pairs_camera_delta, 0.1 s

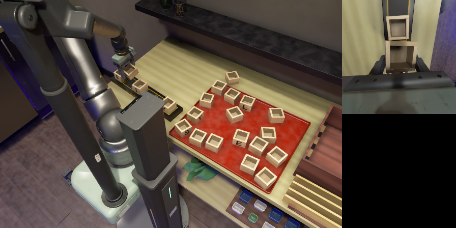R -216 -214 1383, 12 67 74, -60 64 -49, 66. Base. Camera 1795, -7 -64 -76

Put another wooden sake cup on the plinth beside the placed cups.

position x=-16 y=-4 z=+20 rotation rx=-2.7 ry=+2.7 rz=-2.7 grip=-10 | base forward=+0 left=+0 turn_left=+0.0
